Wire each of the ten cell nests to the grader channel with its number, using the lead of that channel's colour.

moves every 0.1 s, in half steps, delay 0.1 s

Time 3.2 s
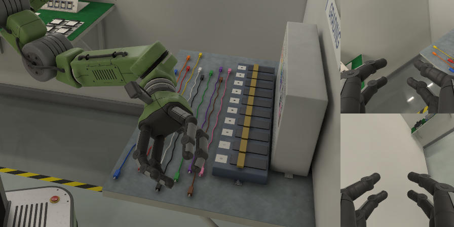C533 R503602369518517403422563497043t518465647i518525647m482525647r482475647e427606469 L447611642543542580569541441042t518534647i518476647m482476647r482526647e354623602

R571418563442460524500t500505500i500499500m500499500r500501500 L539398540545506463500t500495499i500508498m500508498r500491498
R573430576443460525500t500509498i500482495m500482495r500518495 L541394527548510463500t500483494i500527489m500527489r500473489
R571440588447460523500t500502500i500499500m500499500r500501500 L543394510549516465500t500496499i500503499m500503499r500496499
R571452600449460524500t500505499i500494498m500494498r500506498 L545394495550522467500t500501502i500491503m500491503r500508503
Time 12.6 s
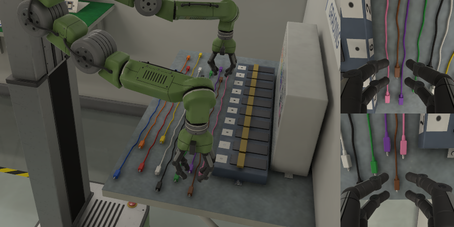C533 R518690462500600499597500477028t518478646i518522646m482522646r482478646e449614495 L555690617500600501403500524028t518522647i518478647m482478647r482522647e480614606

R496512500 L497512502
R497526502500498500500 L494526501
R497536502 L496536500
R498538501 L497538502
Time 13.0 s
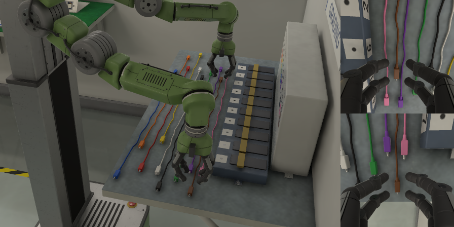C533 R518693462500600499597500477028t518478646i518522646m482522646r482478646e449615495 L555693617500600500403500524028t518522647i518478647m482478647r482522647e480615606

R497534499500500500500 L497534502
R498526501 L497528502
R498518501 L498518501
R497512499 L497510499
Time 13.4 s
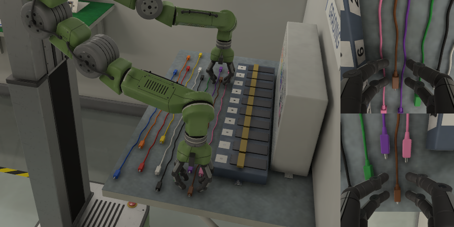C533 R518701462500600500597500477028t518478646i518522646m482522646r482478646e451617495 L555701617500600500403500524028t518522647i518478647m482478647r482522647e481617607

hold
L496508500500500500500
Rt500499500 Lm500499501
Rr500500501
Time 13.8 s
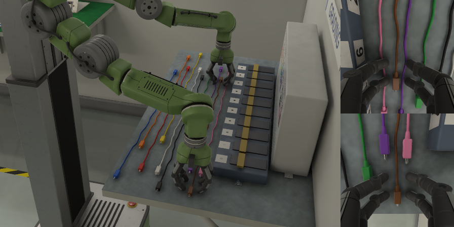C533 R518701462500600500597500477028t518479646i518522646m482522646r482478646e451618495 L555701617501600501403501524027t518522646i518478646m482479646r482522647e481618607

Rt500502500i500498500m500498500r500502500 L497506499t500498500i500502500m500501501r500498500
R497504499t500504500i500496500m500496500r500504500 L497504499t500496500i500505500m500504500r500495500
R497502499 L496502500t500495500
Rt500505500i500496500m500496500r500505500 L496502500t500495500i500505500m500505500r500495500
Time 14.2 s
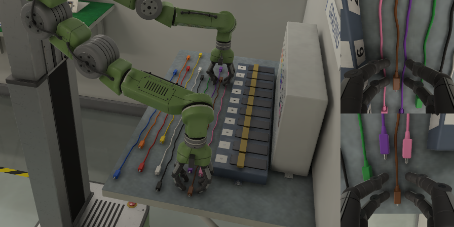C533 R518701462500600500597500477025t518480646i518521646m482520646r482479646e451618495 L555701617501600501403501524023t518520647i518481647m482480646r482519647e481618607

R496502500t500504500i500496500m500496500r500504500 Lt500495500i500505500r500495500
Rt500505500i500496500m500496500r500505500 Lt500495500i500505500m500505500r500495500
Rt500505500i500495500m500496500r500505500 Lt500495500i500505500m500505500r500495500
Rt500505500i500495500m500496500r500505500 Lt500495500i500505500m500505500r500495500
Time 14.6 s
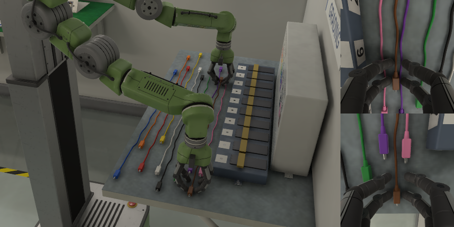C533 R518701462500600500597500477018t519485647i518519647m482515646r482484646e451618495 L555701617501600501403501524011t518513647i518487647m482483647r482513647e481618607

Rt500505500i500494500m500496500r500505500 Lt500495500i500505500m500501500r500495500
Rt500505500m500495500r500502500 Lt500494500i500505500r500494500
Rt500505500i500493499m500501500r500500499 Lt500494499i500506499m500500499r500493499
R495502503t500505500i500493499r500500499 Lt500494499i500506499r500498499
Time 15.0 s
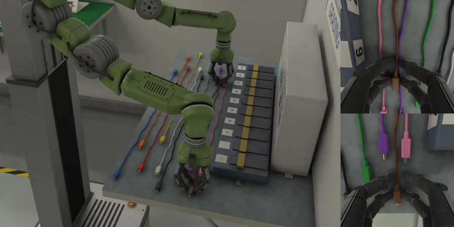C533 R518701462501600500597499477010t519491647i518517647m482513647r482486647e451618495 L555701618501600501403500524002t519509647i518491647m482484647r482511648e481618607

Rt500505500i500493500 L499502498t500494500i500507500
R497500502t500505500i500494500 L500500500t500496499i500502499
Rt500505500i500494500m500499500 Lt500482490i500524486m500524490r500474487
Ri500492499 Lt500467477i500544466m500544472r500455468
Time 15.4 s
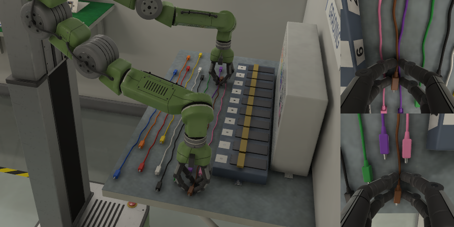C533 R518701462500600499597500477000t519496647i518513648m482515647r482486646e451618495 L555701618500600501403500524000t519508648i518491648m482483646r482510647e481618607

R496500500i500492499 L497498499t500459466i500554447m500553455r500447449
R496500500t500511495i500485493m500488495r500511496 Li500553448r500448450
Rt500527483i500463476m500466480r500533481 Lt499461468i500550451m500552456
Rt500538469i500449455m500452461r500547463 L497498499t499463470
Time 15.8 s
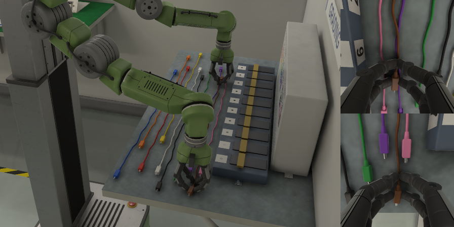C533 R518701462500600500597500477000t518497648i518512648m482513646r482488646e450618495 L555701617501600501403501524000t519503645i518496646m482486646r482507646e480618607

Rt500541464i500445447m500449454r500549456 Li500549451
R498498501t500540465i500446449m500449455r500548458
Ri500448450
Rt500538467i500448451
Lt499490493i500524484
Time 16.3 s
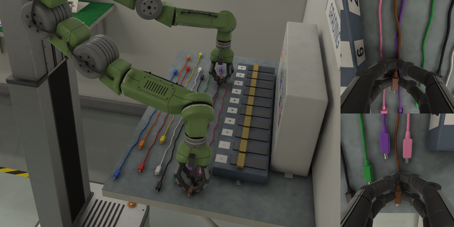C533 R518701462500600499597500477000t518500646i518509647m482512646r482490644e450618495 L555701617501600501403500524000t519504645i518495646m482486646r482507646e480618607

Lt500516501i500488501
Lt500515501
Li500485502
Lr500449451
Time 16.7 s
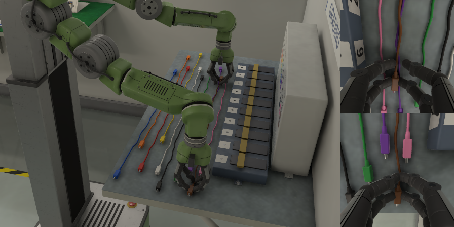C533 R518701462500600499597500477000t518500646i518509647m482512646r482490644e450618495 L555701617501600501403500524014t519517646i518487646m482486646r482507646e480618607

hold
hold
hold
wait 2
Rt501533472i500452459
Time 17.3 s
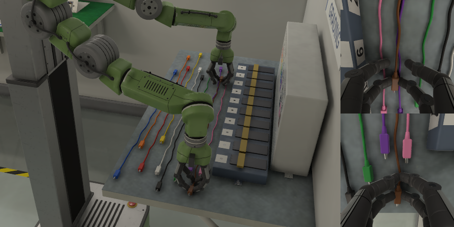C533 R518701462500600499597500477000t518500646i518509647m482512646r482490644e450618495 L555701617501600501403500524023t519520647i518480647m482486646r482507646e480618607

Rt501503494i500485491
Rt501481500i500510500
hold
hold
Rt500495501
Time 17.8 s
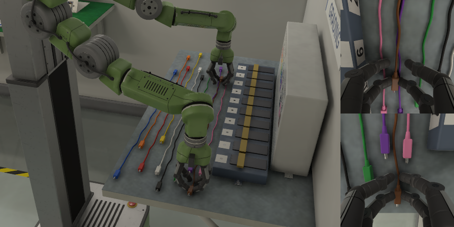C533 R518701462500600499597500477013t519485646i518514646m482512645r482490644e450618495 L555701617501600501403500524023t519520647i518480647m482486646r482507646e480618607

hold
hold
hold
R498484501 L497484499
R499466503 L497466499
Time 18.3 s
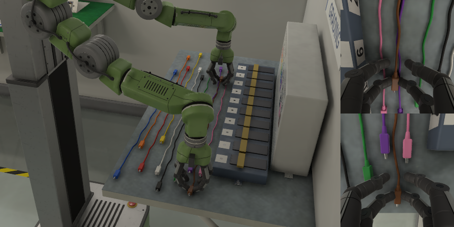C533 R518701462500600499597500477023t519481647i518519647m482512645r482490644e450618495 L555701617501600501403500524023t519520647i518480647m482486646r482507646e480618607

R499442505 L498442497
R499424505 L497424495
R499412505 L496412493
R499410507 L496410493
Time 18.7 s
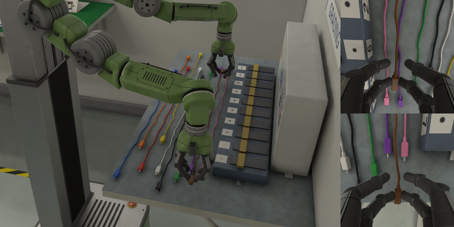C533 R518690463500600499597500477023t519481647i518519647m482512645r482490644e448614496 L555690617501600501403501524023t519520647i518480647m482486646r482507646e478614606

R501414506 L496414493
R503424505 L497424495
R500448504 L498448497
R499470503 L497470499
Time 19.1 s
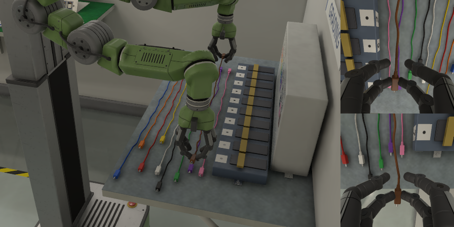C533 R518672465500600499597499477023t519481647i518519647m482512645r482490644e448608497 L554672615501600501403501524023t519520647i518480647m482486646r482507646e477608606

R498486501 L497486499
hold
hold
hold
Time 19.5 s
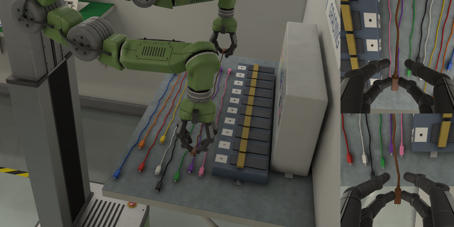C533 R518668465500600499597500477023t519481647i518519647m482512645r482490644e448606497 L554668615501600501403501524023t519520647i518480647m482486646r482507646e477606605

hold
hold
B502502500
B505505500
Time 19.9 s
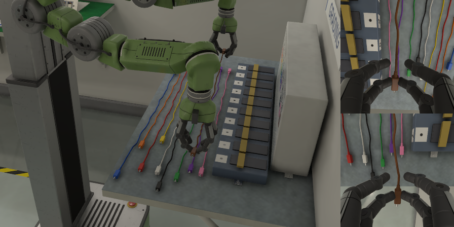C533 R518668465500600499597500477023t519481647i518519647m482512645r482490644e448606497 L554668615501600501403500524023t519520647i518480647m482486646r482507646e477606605

B506505500
hold
hold
hold
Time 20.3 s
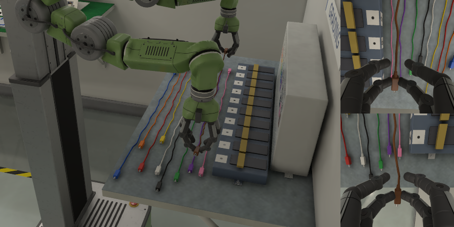C533 R521668466500600499597500477023t519481647i518519647m482512645r482490644e450606498 L557668616500600501403500524023t519520647i518480647m482486646r482507646e479606607

L492494498
hold
hold
hold
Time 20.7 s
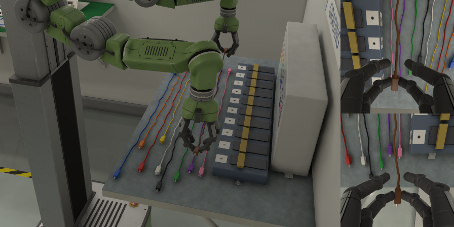C533 R520668466500600500597500477023t519481647i518519647m482512645r482490644e450606498 L556668616501600501403501524023t519520647i518480647m482486646r482507646e479606607

hold
hold
hold
R500496504500496500500 L499496494496500498500
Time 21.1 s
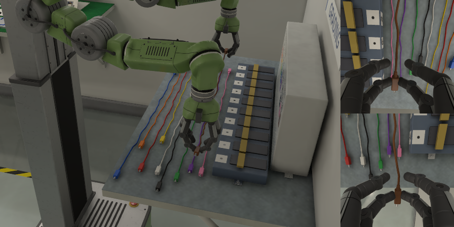C533 R521668466500600499597500477023t519481647i518519647m482512645r482490644e450606498 L556668616501600501403500524023t519520647i518480647m482486646r482507646e479606607

R508494509499492498500 L504494486492500493500
R521490513498484497500 L518490476482500485500
R538484515499478494500e524506498 L533486470472498479500e497500502
R553478512499472494500 L546482467464496472500
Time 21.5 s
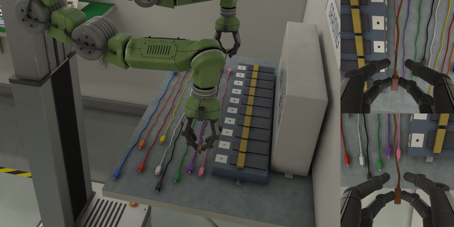C533 R523667468501600499599499484023t519481647i518519647m482512645r482490644e451606498 L558667613506600494403507524023t519520647i518480647m482486646r482507646e478607607

R563476506496468493500 L554478465459494468500
R566474504496468493500 L556478466456492467500
R563476501496468493500 L555478464454492468500
R558476501497468495500 L543482459453492469500
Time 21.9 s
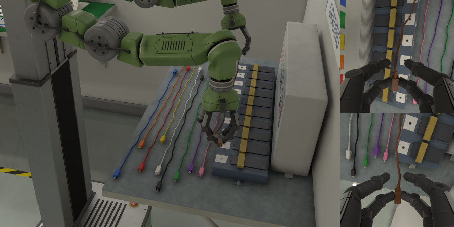C533 R536662469506600498600495506023t519481647i518519647m482512645r482490644e460605496 L570663605528590467407533514023t519520647i518480647m482486646r482507646e478608609

R550480504497468495500 L531486453454492471500
R539484512498466497500 L513494442451492475500
R530488520497464499500 L497500430449494476500
R519492526497462499500 L480508420447494480500
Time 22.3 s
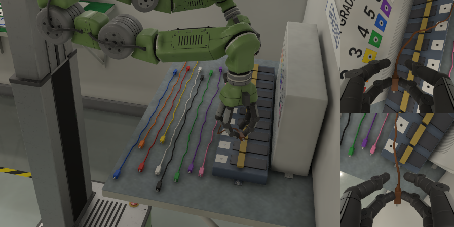C533 R548659471509600497595492530023t519481647i518519647m482512645r482490644e468603495 L579659594546567442415553494023t519520647i518480647m482486646r482507646e475613610

R509498532497460499500 L466514411445492485500
R506498535497458499500 L459516404444492490500
R506498538497458499500 L456518398444492495500
R508498539498458501500 L456518398447494500500
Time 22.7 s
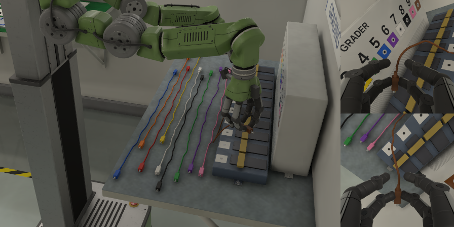C533 R551658477510600498582493557023t519481647i518519647m482512645r482490644e470603497 L574661575556535425423555468023t519520647i518480647m482486646r482507646e465620606

R507502537497458502500 L455518401449494504500
R512502537497456502500 L456522406452492509500
R515504538499456503500 L457526412457492513500
R520504535500458504500 L458530427463492519500
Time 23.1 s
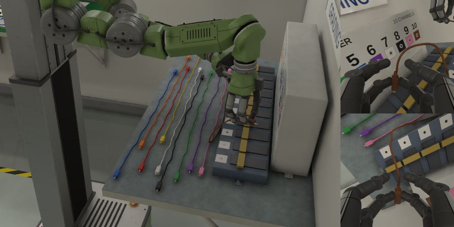C533 R553658485509600498559496580023t519481647i518519647m482512645r482490644e472604500 L566664554561508421424537446023t519520647i518480647m482486646r482507646e458626603

R527508531499458505500 L459534440467490523500
R532512528499462507500 L460540454473488525500
R533514525501468511500 L464540465479490524500
R528510521501476511500 L473534476486494520500
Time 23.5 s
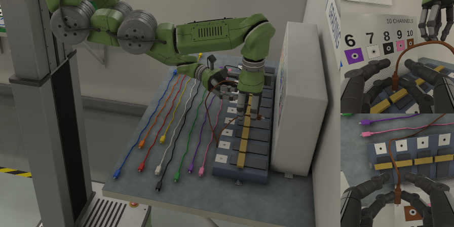C533 R559660492504600500532499595023t519481647i518519647m482512645r482490644e480602501 L558671541566499425426510434023t519520647i518480647m482486646r482507646e453630603

R521506516500482509500 L479526484492496514500
R510504510501490506500 L484516488496498509500
R506502506500496504500 L489508493
hold
